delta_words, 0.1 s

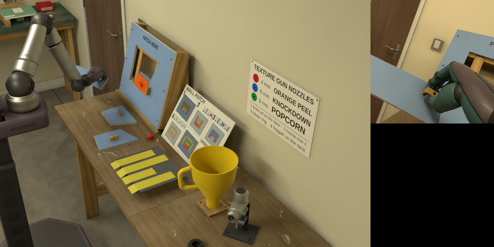R -478 1159 2341, 10 70 71, 46 -67 59, 9, tips 15 32 125, 23 55 126, 4 56 125, -13 55 122, -28 52 110. Base. Camera 1334, 0 53 85, 100 -1 0

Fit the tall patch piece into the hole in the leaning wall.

R right 11 up 9 near 17 tipaway 7 cw 16 tipleft 8 close 9t501523491i498486494m500497499r501497499l500500500 B500500500
